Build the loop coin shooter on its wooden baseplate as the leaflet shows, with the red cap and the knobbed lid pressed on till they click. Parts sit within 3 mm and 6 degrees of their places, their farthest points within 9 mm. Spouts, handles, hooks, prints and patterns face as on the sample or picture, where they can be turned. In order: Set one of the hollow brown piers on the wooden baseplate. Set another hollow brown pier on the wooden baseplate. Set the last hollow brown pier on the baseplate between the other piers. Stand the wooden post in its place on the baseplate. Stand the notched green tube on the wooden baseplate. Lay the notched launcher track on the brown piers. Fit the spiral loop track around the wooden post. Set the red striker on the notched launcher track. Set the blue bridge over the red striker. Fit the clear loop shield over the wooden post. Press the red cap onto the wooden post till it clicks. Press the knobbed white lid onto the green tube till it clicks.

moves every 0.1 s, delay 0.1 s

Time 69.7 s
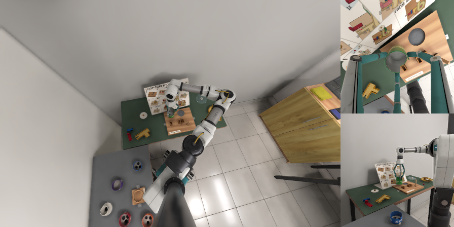C564 R503732366500600500557500418066t500461699i534520699m466520699e590654344 E452564

R544498513500523500500
R543500512501523500500e528503470
R538503511501520499500e524506474
R528508508500515499500e515504482
R517509504500509500500
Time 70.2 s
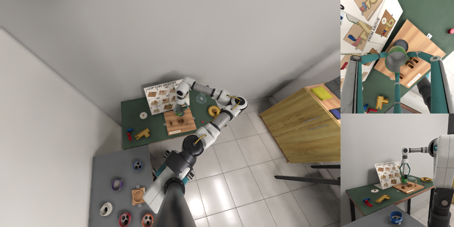C564 R520733373500600501527501404066t500461699i534520699m466520699e601655332 E452564

R508507501
hold
hold
hold
R500502499
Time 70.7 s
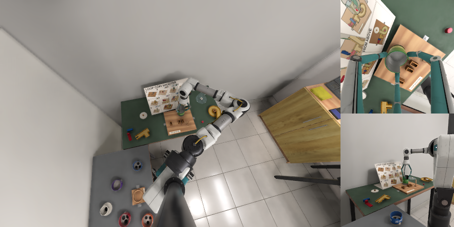C564 R524736373500600500522500402066t500461699i534520699m466520699e602655331 E452564

R500505498500501500500
R500507498
R500507498
R500506498
R500506499
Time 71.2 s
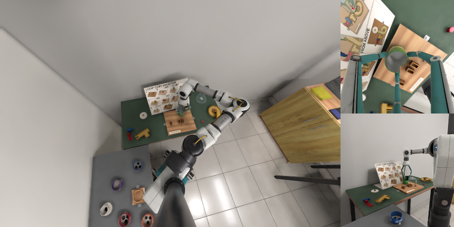C564 R524739373500600500521500402066t500461699i534520699m466520699e602655331 E452564

R500506499
R500506499
R500505498
hold
hold
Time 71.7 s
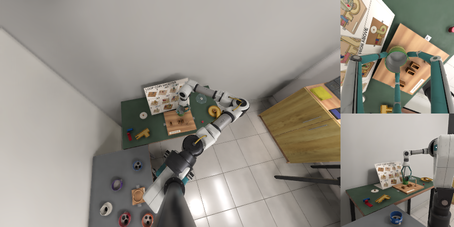C564 R524741374500600501521501402066t500461699i534520699m466520699e601655332 E452564

hold
Rt500504499i495496499m505497499
Rt500499500i500500501m500500501
Ri501501500m499500500
R500501499t500499500i501501500m499501500
Rt500498500i502501500m498501500
Rt500497500i502501500m498501500
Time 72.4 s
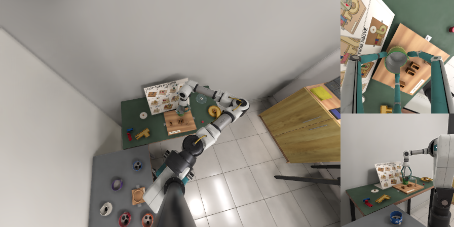C564 R524741373500600500521500402071t500458699i536521699m464521699e602655332 E452564

Rt500495500i505502500m496502500
Ri504502500
hold
Rt500499501
R500494499m499500501
R500486499
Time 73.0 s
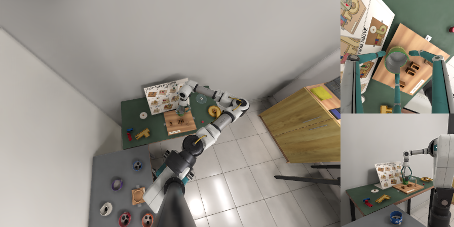C564 R524741373500600500521500402080t500454699i540523699m460523699e602655332 E452564

R498478497
R495473495500499500500
R485475490500498500500
R472483483500496500500
R459493476500494500500
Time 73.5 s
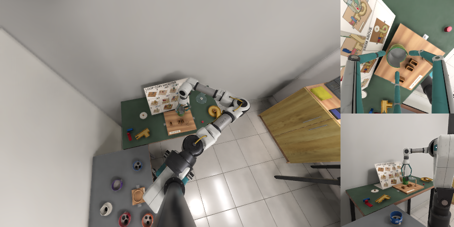C564 R521733372500600500523501403080t500453700i540523699m459523700e600654333 E452564

R450502471500493500500
R446507468500493500500
R444510466500493500500
R444511466500492500500
R444512466500492500500
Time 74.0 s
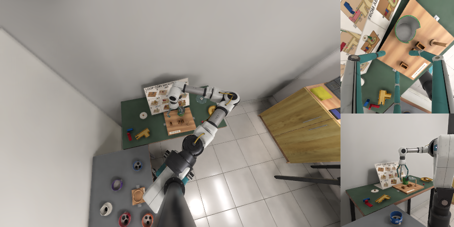C564 R499734359500600501532501405080t500453700i540523699m459523700e584655349 E452564

R444512466500492500500e447502535
R443511465500492501500
R443510466500492501500
R444511466500493500500
R445511466500493500500
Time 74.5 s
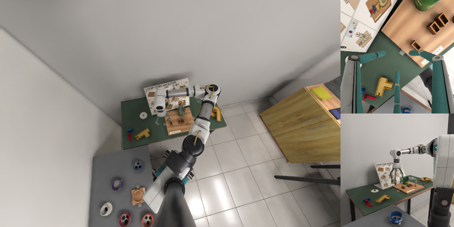C564 R475740345500600501544501410080t500454700i540523699m459523700e557657363 E452564

R444511466500492501500
R444511466500492501500e432507511
R444511466500492501500e433507507
R446511467500493500500e435507503
R449512469500493501500e440510498
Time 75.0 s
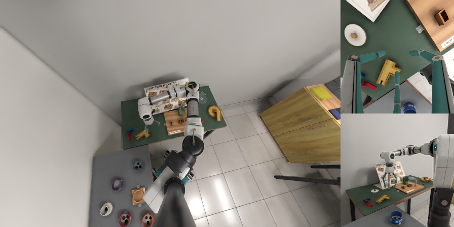C564 R448746330500600501555500416080t500453700i540523699m459523700e526660369 E452564

R457513474500494501500e451510496
R470514481
R483511489500498501500
R493506494
R498502498
